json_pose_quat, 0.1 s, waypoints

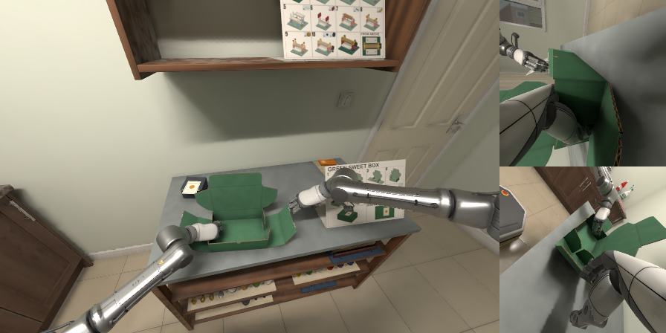R 621 -259 127, 35 -11 -93, -4 99 -13, 66, tips 12 11 134, 25 93 135, 7 94 135, -12 93 131. L 605 153 23, 73 1 -68, -1 100 1, 0, tips 17 -41 134, 25 -55 135, 7 -56 134, -12 -55 132. Base. Camera 141 -3 717, 81 -2 -59, -3 -100 0
{"right": {"position": [0.621, -0.259, 0.127], "rotation": [0.176, -0.034, 0.982, -0.061], "gripper": 0.066, "thumb": [0.012, 0.011, 0.134], "index": [0.025, 0.093, 0.135], "middle": [0.007, 0.094, 0.135], "ring": [-0.012, 0.093, 0.131]}, "left": {"position": [0.605, 0.153, 0.023], "rotation": [0.400, -0.003, 0.916, 0.004], "gripper": 0.000, "thumb": [0.017, -0.041, 0.134], "index": [0.025, -0.055, 0.135], "middle": [0.007, -0.056, 0.134], "ring": [-0.012, -0.055, 0.132]}, "base": [0.000, 0.000, 0.000]}

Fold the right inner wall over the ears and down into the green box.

{"right": {"position": [0.620, -0.254, 0.098], "gripper": 0.069, "thumb": [0.011, 0.008, 0.134], "index": [0.025, 0.094, 0.135], "ring": [-0.012, 0.095, 0.131]}, "left": {"position": [0.605, 0.154, 0.016], "rotation": [0.411, -0.001, 0.912, 0.002], "thumb": [0.018, -0.057, 0.129], "index": [0.023, -0.047, 0.131], "middle": [0.007, -0.054, 0.132], "ring": [-0.011, -0.052, 0.130]}}
